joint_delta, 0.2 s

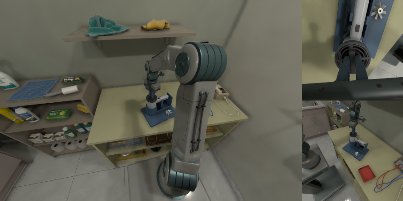R joints 24 19 27 105 -10 58 -112, 528 -13 1032, 0 0 -100, -87 -49 0, 11. Torso joints 508. Camera 3 129 1522, 69 -18 -70, -25 -97 0

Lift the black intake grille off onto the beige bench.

R501496501494503509498489
